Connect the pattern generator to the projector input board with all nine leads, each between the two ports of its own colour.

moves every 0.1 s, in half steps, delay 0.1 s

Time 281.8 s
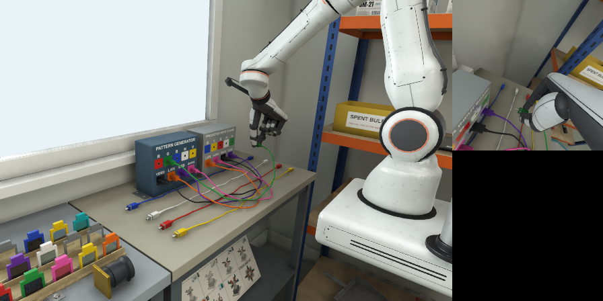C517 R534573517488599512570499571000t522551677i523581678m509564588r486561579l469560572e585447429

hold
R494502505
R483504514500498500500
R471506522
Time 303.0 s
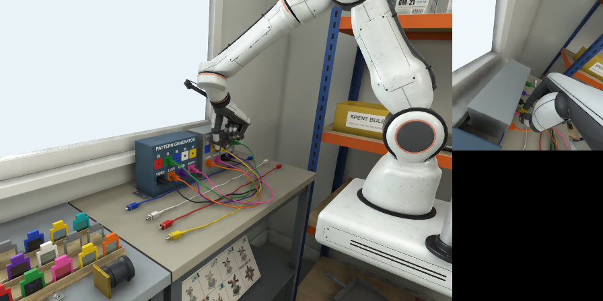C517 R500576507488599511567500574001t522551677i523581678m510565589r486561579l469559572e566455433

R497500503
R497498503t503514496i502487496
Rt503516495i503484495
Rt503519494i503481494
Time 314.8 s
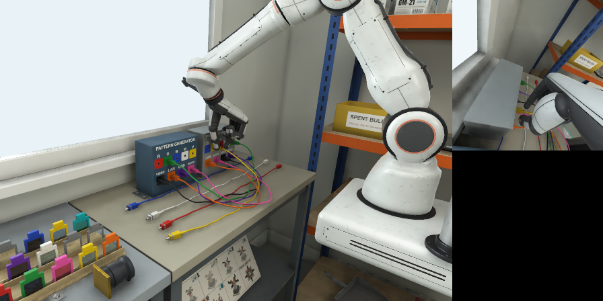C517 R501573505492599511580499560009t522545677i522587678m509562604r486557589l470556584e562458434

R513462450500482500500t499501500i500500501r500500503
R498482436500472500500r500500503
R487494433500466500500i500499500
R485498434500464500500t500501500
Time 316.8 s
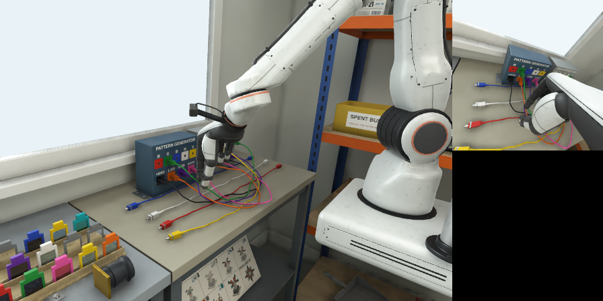C517 R488581439487599496466500594007t521546677i522587678m509562605r486557594l470556585e586445412

R481524427499466501500
R480526423499466501500
R480524429499470501500
R482520437497476500500
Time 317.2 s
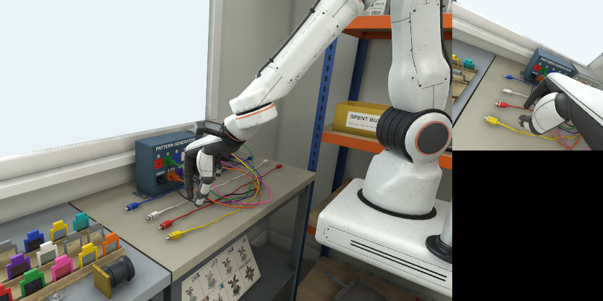C517 R483588420489599492441500580007t521546677i522587678m509562605r486557594l470556585e582447409

R487514454497484500500
R491508470499490501500
R496502487
hold
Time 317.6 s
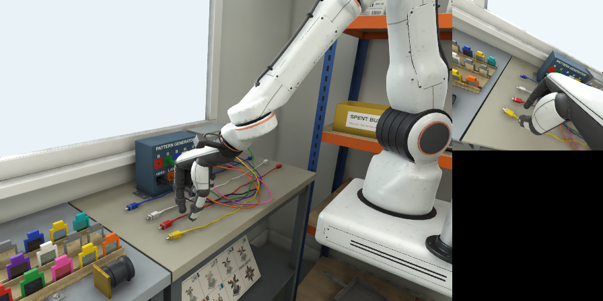C517 R481590413490599491434500575007t521546677i522587678m509562605r486557594l470556585e579447408

hold
hold
hold
R501500501
R501500504
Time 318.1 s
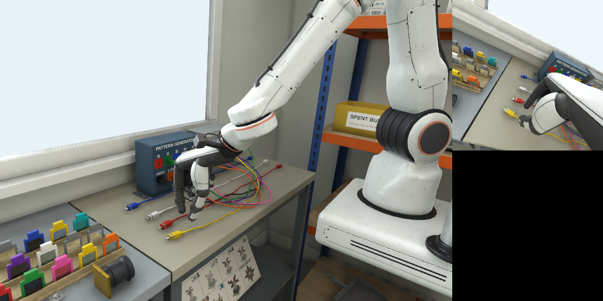C517 R481590413489599490434500575007t521546677i522587678m509562605r486557594l470556585e579447408

hold
hold
hold
R493506490500502500500
R482514478500504500500
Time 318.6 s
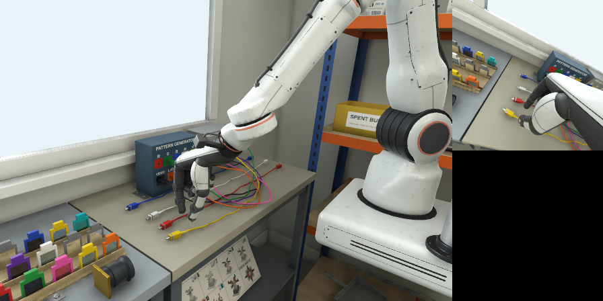C517 R481590413489599490434500575007t521546677i522587678m509562605r486557594l470556585e579448408

R475526474500506500500
R475532474500506500500
R485534484
R496532496
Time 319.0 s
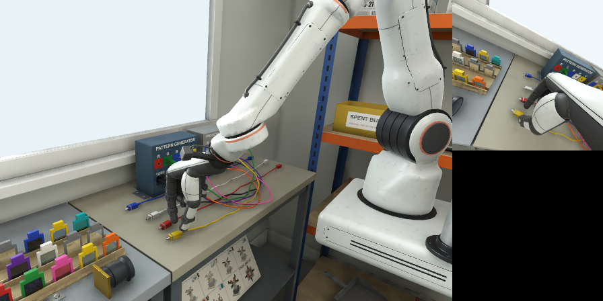C517 R476596408490599491437500578007t521546677i522587678m509562605r486557594l470556585e570451404

R501524501
R504514502
hold
hold
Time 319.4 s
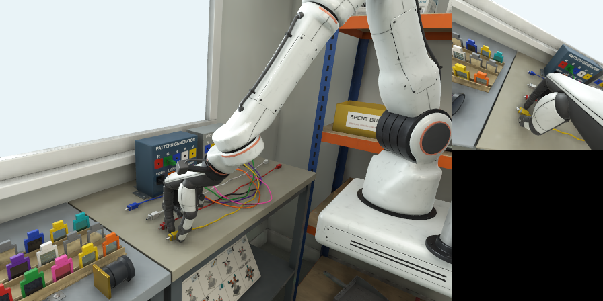C517 R475601407489599491437501578007t522546677i522587678m509562605r486557594l470556585e565453403

R501504501
hold
Rt500499500
hold
Rt500502500i500497500
Rt500504500i500495500
hold
Rt500505500i500495500
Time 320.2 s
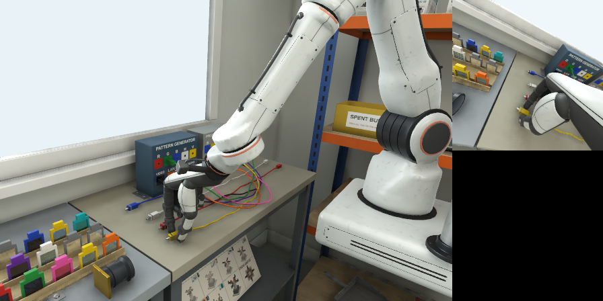C517 R475601407490599491437501578005t521547677i522585678m509562605r486557594l470556585e565453403

Rt500506500i501495500
Ri501495500
Rt501506498i501495498
Rt502515495i502487495m500500497r500501497l500500497
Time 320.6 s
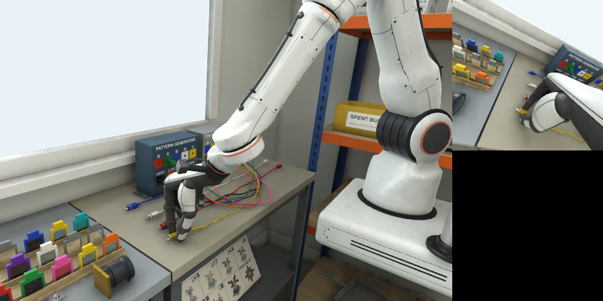C517 R475601407490599490437501578002t521548678i523581679m509562605r486557594l470556585e566453403

Rt502524491i503479491m500499495r500500496l500500496
Rt503528490i504477491r500500496l501500496
Rm500500495r500500496l501501496
Rt503526491m500500495r500500496l501501496
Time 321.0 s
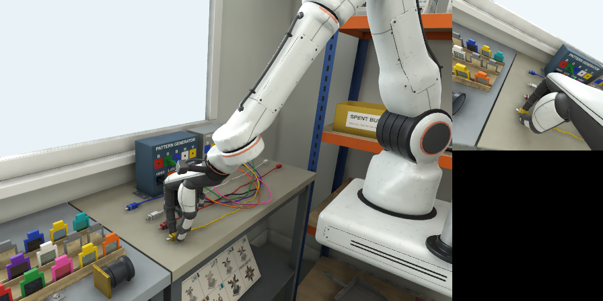C517 R475601407490599490437501578000t521550677i523579678m509561601r486557590l470556581e565454403

Rr499500496
Rm500500496r499501496l500501497
Rm500500496r500501496l500501497
R503500503
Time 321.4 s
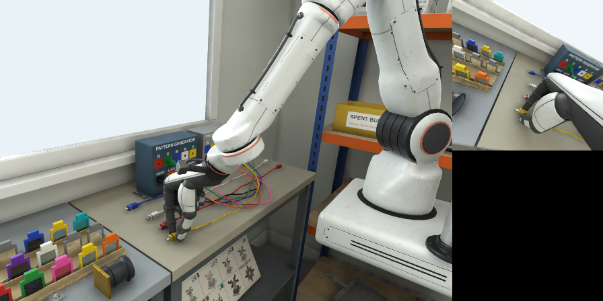C517 R475601407490599490437501578000t521550677i524579678m509562596r486557585l470557577e565454403

R503488503m500500496r500501496l500501497
R503472503501502501500
R504456507501506501500t502519494i502483493m500501497r499501497l500501498
R508448514500510500500t502512497i501490497m500501497r499502498l500501499
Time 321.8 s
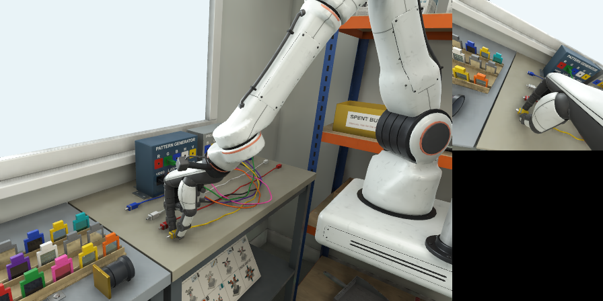C517 R475599407489599491438500578000t521550676i524579678m509562591r486558581l469558573e568452404

R513452529500518500500t502513496i501489496m500502498
R517460542500526500500t503516495i503486495r500502499
R520464547500532500500t503518494i503483493
R521462552500536500500t503521493i503481492
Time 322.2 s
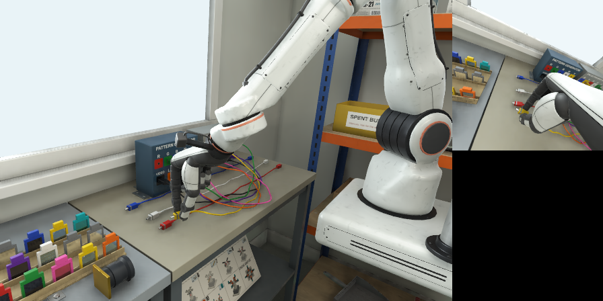C517 R477589413487599493449500586000t521550677i523580678m509564589r486560579l469560572e575449406

R522460556500538500500t503523492i503478491
R522462556500538500500t503525491i504476490
R522464556500536500500
R522464556500536500500
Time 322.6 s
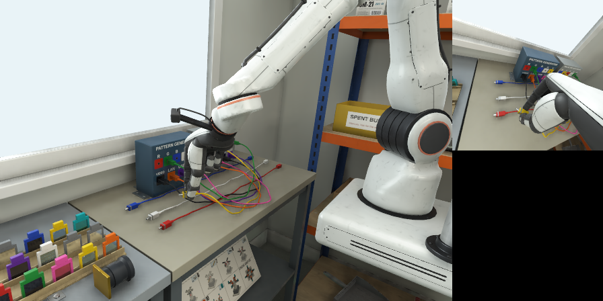C517 R481580425485599496474500597000t521550676i523579678m509564589r486561579l469560572e580447408

R522468559501538499500
R522474559501538499500
R522480559501538499500
R523484560501538501500
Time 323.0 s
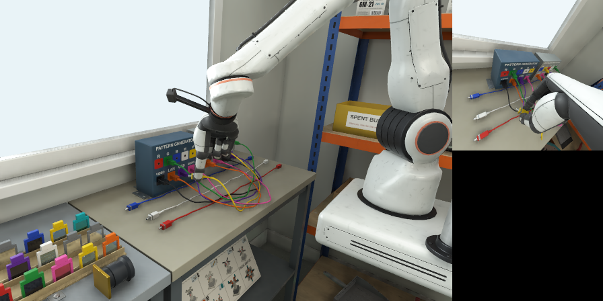C517 R486573437484599500502500600000t521550676i523579678m509564589r486561579l469560572e582447410

R523490563501536501500
R525494565501536499500
R523500566501538499500
R523504566503538500500
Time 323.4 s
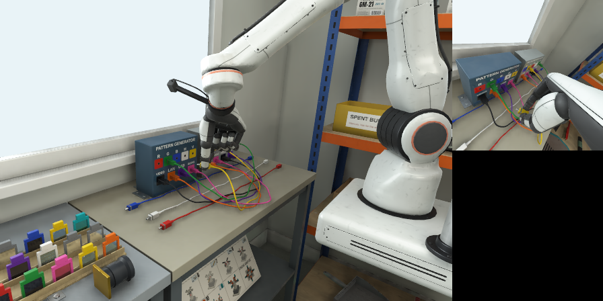C517 R491571451485599505529500596000t521550676i523579678m509564589r486561579l469560572e580447413

R525506567503536500500
R519506570500536500500
R506510574500532500500
R489514573503528500500
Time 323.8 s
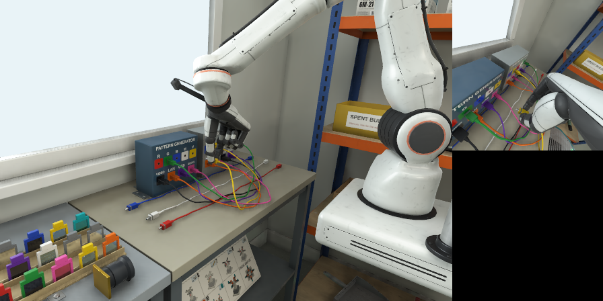C517 R495572466486599509555500583000t521551676i523579678m509564589r486561579l469560572e574449417

R472514564503518500500
R460514551500508500500
R465510536
R477506522
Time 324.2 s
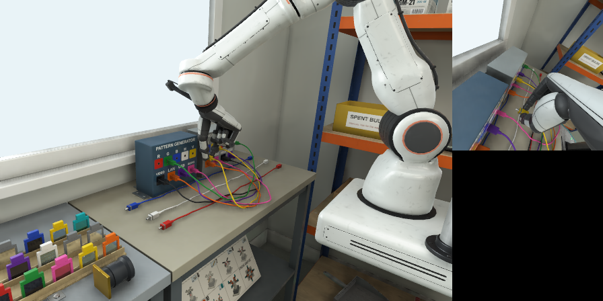C517 R489576480488599510567500574000t521550676i523579678m509564589r486561579l469560572e563455423

R490500510
Rt504522492i504479492
R503496500501500501500t503514496i502487496m500500499r499501499
Rt503511497i502490497
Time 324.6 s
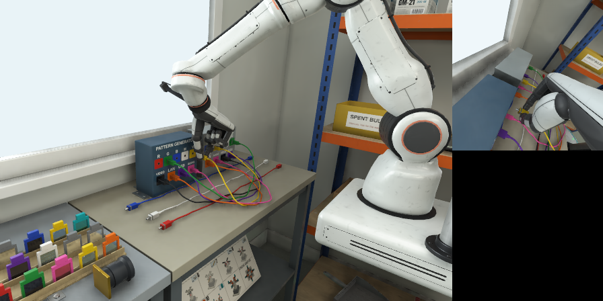C517 R486577483488599511567500574000t521551676i523579678m509564589r486561579l469560572e559457425

R500498500t502511497r500501500
R494498505i502488496
R487496512
R485496514
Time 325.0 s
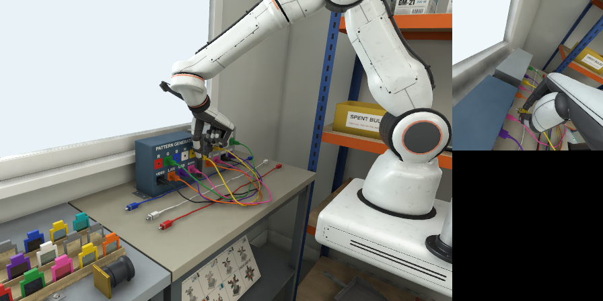C517 R485576484488599511567500574001t522550677i523580678m509564588r486561579l469560572e559458425

R487496509
R493498507
R494496505501500501500
R496496507
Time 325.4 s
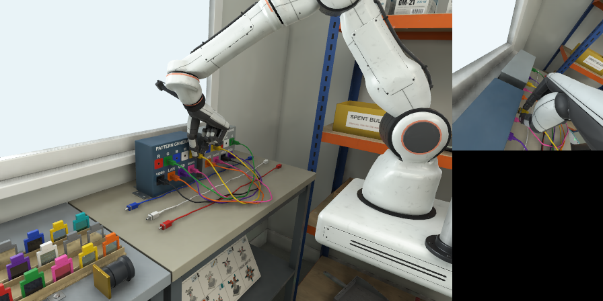C517 R482576486488599511567500574001t522550677i523580678m509564588r486561579l469560572e557460426

R496498507
R497498506t502513496i502487495m500500501
Rt503515496i502485495
Rt504517495i503482494
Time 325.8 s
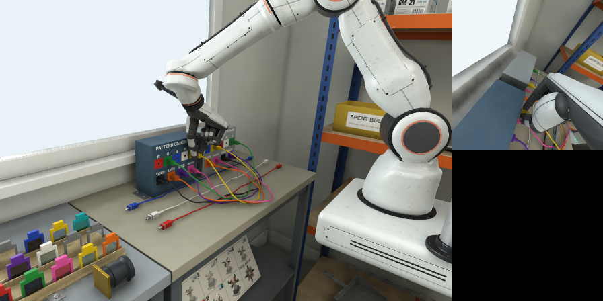C517 R481576487488599511567500574001t521550676i523580678m509564588r486561579l469560572e556460427

Rt504520494i504480493
Rt504522493i504477491
Rt504524491i504475489
R499498501
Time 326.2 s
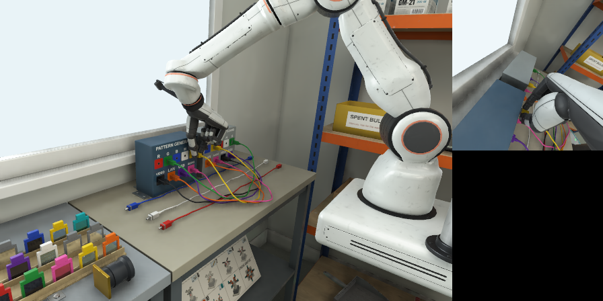C517 R481576487488599511567500574000t521551676i524580679m509564589r486561579l469560572e556460427

hold
R499498501501504501500i504476490
R499498501501506501500
R497498503501506501500
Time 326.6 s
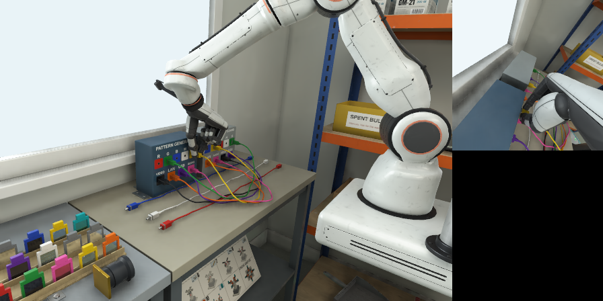C517 R481576487488599512568500573000t520551676i523580678m509564589r486561579l469560572e556460427

R497498503503506503500
R497496506
R497496506500502503500t506523492
hold
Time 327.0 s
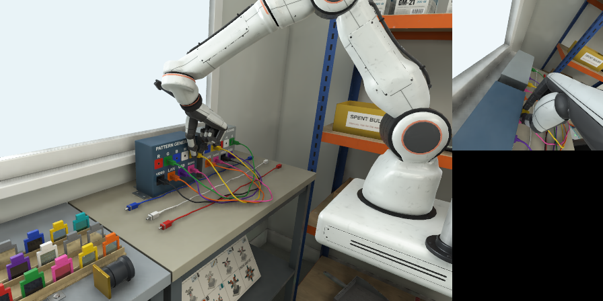C517 R481576487487598514571499570000t520551676i523580678m509564589r486561579l469560572e555461427

R497498503501500501500
hold
hold
R497496506501502501500
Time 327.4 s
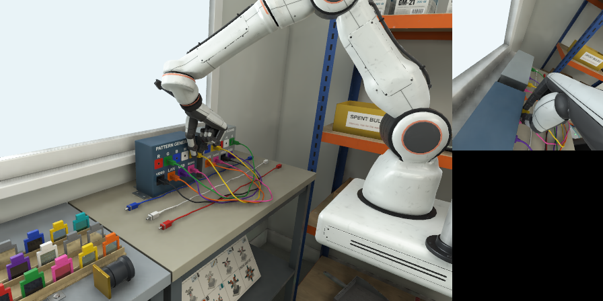C517 R481576487487598514572500570000t519551676i523580678m509564589r486561579l469560572e555461427

R496496507503504503500t508523492i505475490
hold
hold
hold
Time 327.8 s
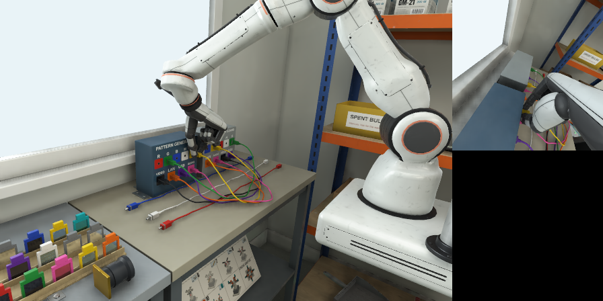C517 R481576488487598515573500568000t519552676i525580678m509564589r486561579l469560572e554461427

hold
R496496501t504512497i500487496
R497496497t500499500i499500500
Ri500501500
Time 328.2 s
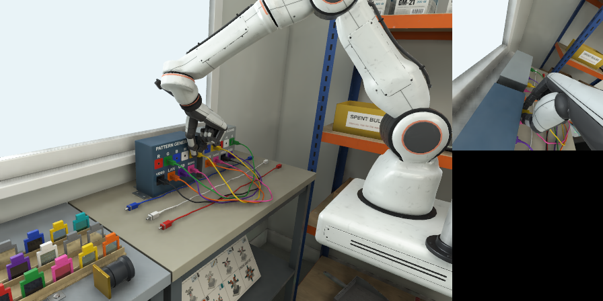C517 R481576488487598515573500568000t519552676i526580679m509564589r486561579l469560572e554461427

R501498499500500500500t500498500
R510502493497500497500t501498500i501501500
R517506486494498497500t500497500i500502500
R522506485493496496500t500497499i500503499
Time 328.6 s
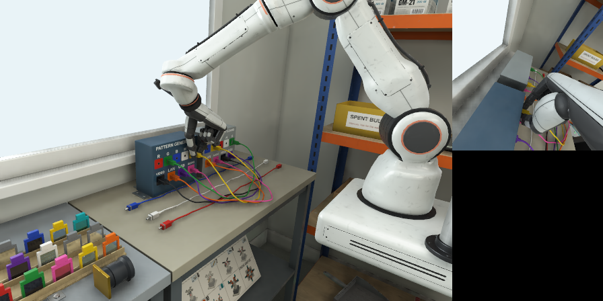C517 R481576487488598514573499568003t519549676i526583679m509564589r486561579l469560572e554461427

R520504487496496496500t500498500m500500501r500500501l500500501
R513502493497498497500t501499500i498502499m500499507r500499502l500499502
Ri497502500m500497510r500497509l501497507
Rt502500500m500498511r500498506l502495507
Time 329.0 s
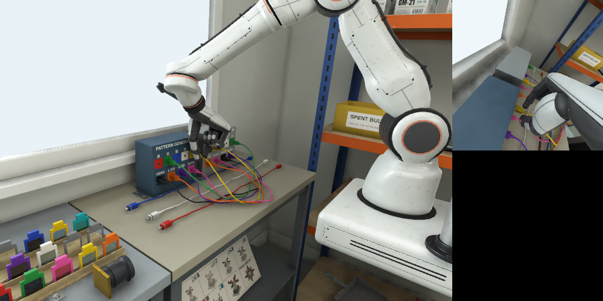C517 R484578484490599511571500570007t519546676i525585678m509564591r486561580l468559573e556460426

Rm500498506r500498509l501498507
Ri499500500m500499504r500499507l500500504
Ri499500500m500500503r500498505l500501504
Rt500500501r500500503
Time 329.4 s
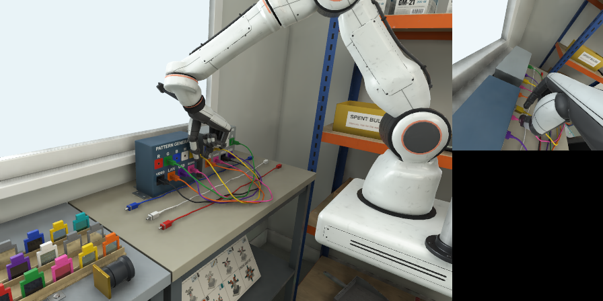C517 R484578484490599510571500570006t521546676i523587678m509561602r486558591l469556581e556460426

R504498499m500501502r500500501l501500502
Rm499501502
hold
hold
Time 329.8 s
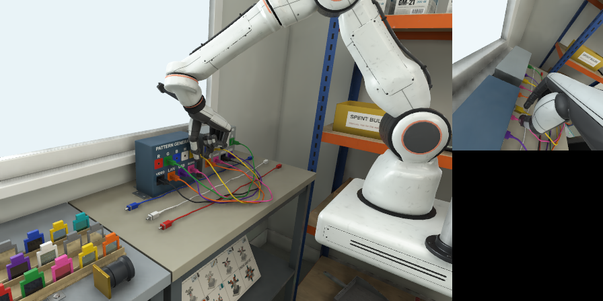C517 R485578484490599510571500570007t521546677i522587678m509562605r486557593l470556584e556460426

Rt500506500i500495500
hold
Rt500506500i500495500
Rt500506500i500495500
Rt500506499i500495500
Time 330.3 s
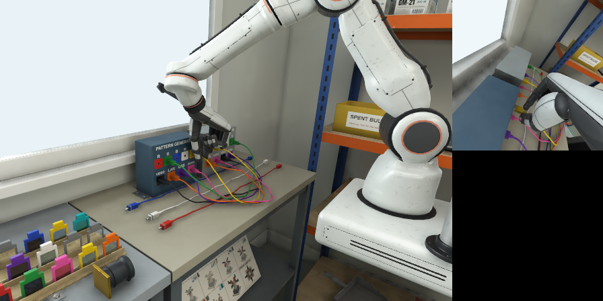C517 R485578484490599510571500570000t521552677i522582678m508562605r486557593l470556584e556460426

Rt501501499i501495500
Rt501504499i501496499
Rt502511496i502489496m501500497r500500497l500500498
Rt502519495i502484494m501499495r500500496l501500496
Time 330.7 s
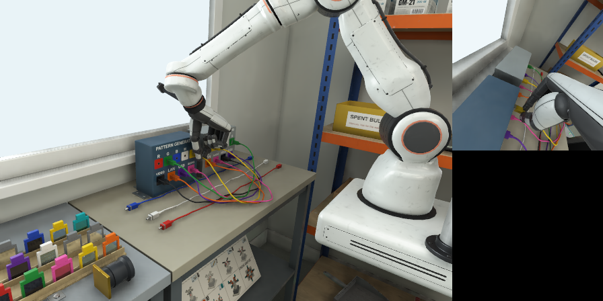C517 R485578484490599510571500570000t521554677i523578679m508562605r486557593l470556584e556460426

Rt503520493i503482493r500500496
Rt502512496i502489496m500500495r500500496l501501496
Rm500500495r499500496l501501497
Rr499500496l501501497
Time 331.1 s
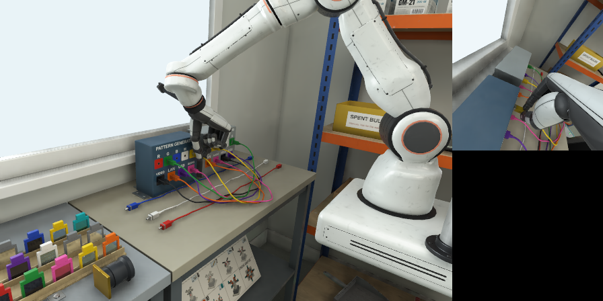C517 R485578484490599510571500570000t521556676i523578678m509561600r486557589l470556580e556460426

Rm500500496r500501496l500501497
Rm500500496r500501496l500501497
R500496500500502500500
R497494503500504500500m500500496r499501497l500501497
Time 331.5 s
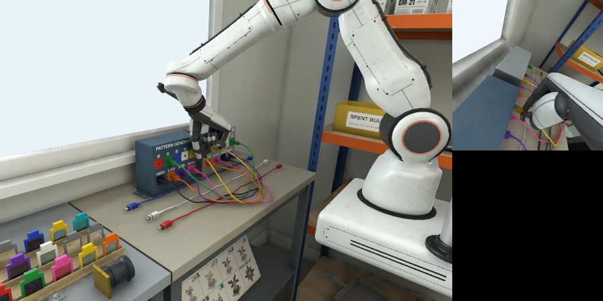C517 R485578484490599510571500570000t521556676i523578678m509562595r486558584l470558576e556460426

R496494504500506500500t502513496i502488496m500501496
R494492505500506500500t503516495i503485495r500502498
R493494507501506501500t503518494i503483493m500502498r500502498
R493494510501506501500t504520493i503480492
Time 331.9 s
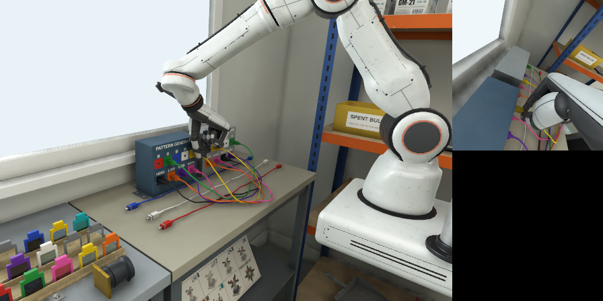C517 R484577484491599510574499567000t519557676i523578678m509563590r486559581l469559573e554461427

R491496511501506501500t505522492i504477491r499502499
R490496510501506501500t506524491i505475490
R487496509500506503500
R487496512500504503500i503474489
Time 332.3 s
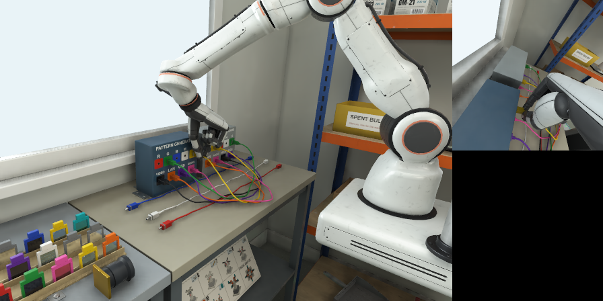C517 R484577484492599511578499563000t518559675i524579679m509564589r485561580l469559573e553463427

R488496511501502501500
hold
R493498507
hold
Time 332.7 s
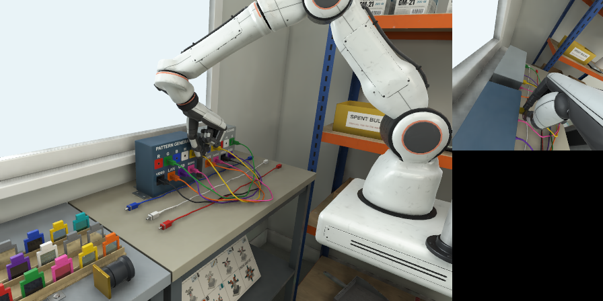C517 R483577485493599511580499560000t516560675i523579679m509564589r485561580l469559573e551464428

hold
R497498503t507519493i504477491m500500501r500500501
R500498500t506507497i502488495m500500503r500498505l500500504
Rt505493501i500501499m499499508r501495508l502496507
R501496501t505489502i499506500m499498509r500498507l501498506
R506486497t505488501i499507500
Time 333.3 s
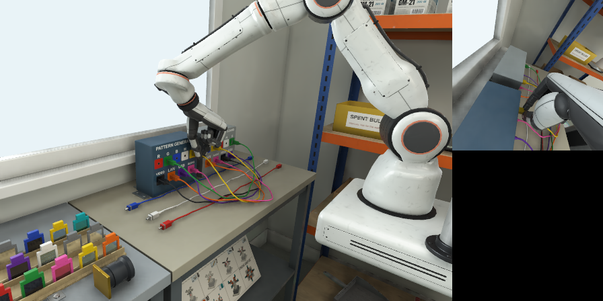C517 R483577485492599511580499561000t517558675i523580678m509564593r486558585l469558576e552463428

R514472492t505491501i499506500m500500503r500500503l500500502
R527456485500504500500t502497500i500502500m500500503r500500503l500500502
R540450490500508500500t500501500m500500503r500500503l500500502
R553462510500518500500m500500503r500500503l500500502
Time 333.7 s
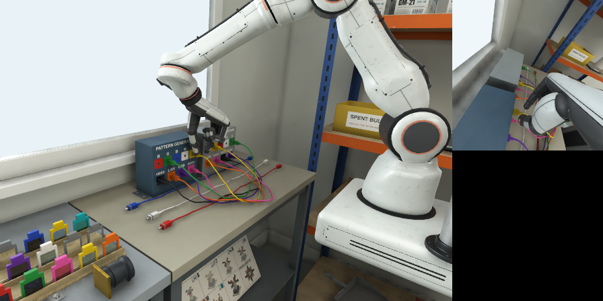C517 R485571483492599512580500560007t522546677i522586678m509563600r486557590l469556581e556460426

R564480531499528499500i500499500m500500503r500500503l500500502
R565496543499534499500m500500503l501500502
R565502546500536500500r500500501l501500502
R566504548500536500500l501499501
